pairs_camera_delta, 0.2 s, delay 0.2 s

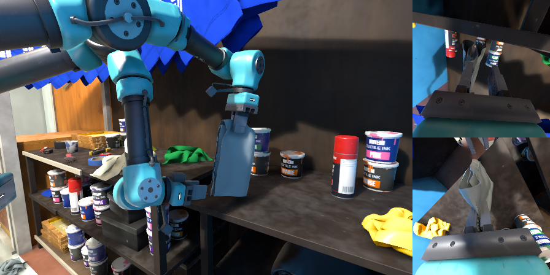R 94 -27 637, -16 98 7, -43 -13 89, 3. L -23 153 620, 81 11 57, -56 -11 82, 32. Camera 999, -2 -99 -14

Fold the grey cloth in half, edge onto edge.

R: position x=+0 y=+0 z=+0 rotation rx=+0.0 ry=+0.1 rz=+0.0 grip=-3 | L: position x=+18 y=+3 z=+11 grip=+1
